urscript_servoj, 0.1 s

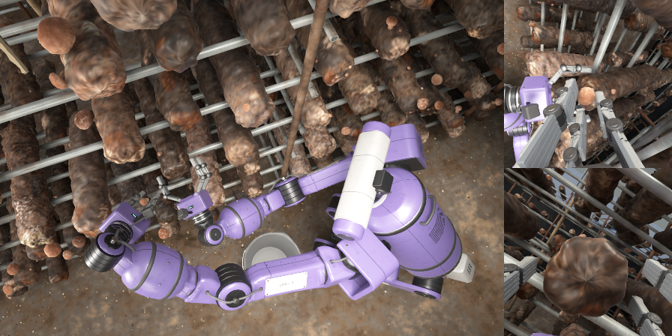R joints 102 -12 -26 59 91 89 46, 768 140 927, 75 -59 30, -66 -66 35, 128. L joints 132 70 -36 42 -76 109 -95, 773 289 1021, 18 -65 -74, 88 -23 41, 20. Torso joints 153. Camera 396 403 2047, 13 -30 -94, -91 -41 1
servoj([1.7838, -0.2009, -0.4529, 1.0237, 1.5903, 1.5559, 0.7958]) # right
rq_move(0) # right
servoj([2.3064, 1.2206, -0.6367, 0.7388, -1.3228, 1.8980, -1.6643]) # left
rq_move(215) # left
set_torso([0.153])

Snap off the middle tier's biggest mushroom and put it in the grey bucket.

servoj([1.7203, -0.2150, -0.5020, 1.0854, 1.5596, 1.5451, 0.7976]) # right
servoj([2.1877, 1.3526, -0.6175, 0.9981, -1.3253, 1.8111, -1.5151]) # left
rq_move(222) # left
